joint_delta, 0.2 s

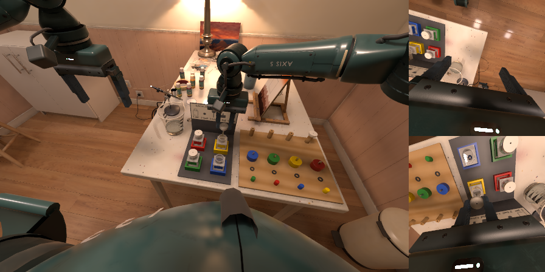R joints 104 9 -108 80 -73 77 -112, 483 6 140, -1 0 -100, 1 100 0, 28. L joints 112 68 -90 112 106 -106 46, 390 314 270, 0 0 -100, 0 100 0, 110. Torso joints 296. Base. Camera 107 13 492, 66 11 -74, 16 -99 0

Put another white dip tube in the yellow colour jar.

R487499493499490489500496 B500500500
